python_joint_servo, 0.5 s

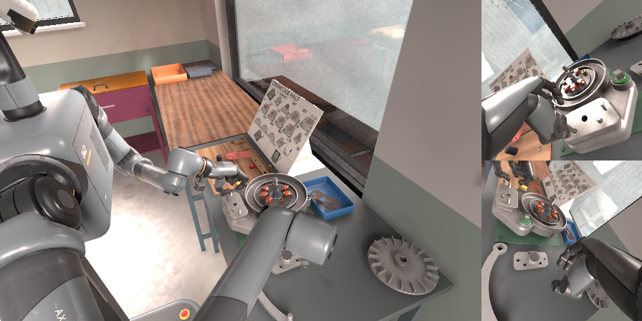R joints 17 70 -27 117 75 -54 -11, 533 -252 133, 1 -2 -100, 66 75 -1, 30, tips 17 24 123, 26 70 125, 6 70 124, -13 41 66. L joints 7 27 -55 126 -24 -89 67, 453 62 119, 20 3 -98, -97 -14 -20, 10, tips 17 -28 107, 26 -65 109, 6 -44 75, -13 -41 66. Torso joints 759. Base. Camera 286 -575 702, 24 78 -58, 93 -35 -8
right.servo_j([0.289, 1.219, -0.465, 2.045, 1.305, -0.941, -0.198])
right.gripper.move(0.030)
right.move_thumb(0.017, 0.024, 0.123)
right.move_index(0.026, 0.070, 0.125)
right.move_middle(0.006, 0.070, 0.124)
right.move_ring(-0.013, 0.041, 0.066)
left.servo_j([0.129, 0.463, -0.960, 2.196, -0.424, -1.550, 1.170])
left.gripper.move(0.010)
left.move_thumb(0.017, -0.028, 0.107)
left.move_index(0.026, -0.065, 0.109)
left.move_middle(0.006, -0.044, 0.075)
left.move_ring(-0.013, -0.041, 0.066)
torso.move(0.759)
base.move(0.000, 0.000, 0.000)

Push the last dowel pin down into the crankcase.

right.servo_j([0.293, 1.216, -0.468, 2.040, 1.305, -0.942, -0.200])
right.move_thumb(0.017, 0.023, 0.123)
right.move_index(0.025, 0.070, 0.125)
right.move_ring(-0.013, 0.041, 0.067)
left.servo_j([0.120, 0.467, -0.963, 2.169, -0.430, -1.519, 1.184])
left.move_index(0.025, -0.065, 0.109)
